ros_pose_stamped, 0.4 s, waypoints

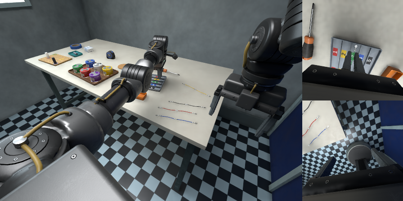R 455 39 204, 0 0 -100, 0 -100 0, 110. L 735 499 59, 10 4 -99, -93 -36 -10, 10. Camera 116 55 484, 59 49 -64, 64 -77 0
right_pose: {position: {x: 0.4554, y: 0.0394, z: 0.2041}, orientation: {x: 1.000, y: 0.000, z: 0.000, w: 0.000}}
right_gripper: {position: 0.1100}
left_pose: {position: {x: 0.7349, y: 0.4995, z: 0.0593}, orientation: {x: -0.825, y: 0.563, z: -0.029, w: 0.042}}
left_gripper: {position: 0.0098}

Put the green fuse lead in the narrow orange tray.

right_pose: {position: {x: 0.4554, y: 0.0396, z: 0.2041}, orientation: {x: 1.000, y: 0.000, z: 0.000, w: 0.001}}
left_pose: {position: {x: 0.7317, y: 0.4994, z: 0.0460}, orientation: {x: -0.828, y: 0.559, z: -0.028, w: 0.038}}
left_gripper: {position: 0.0099}
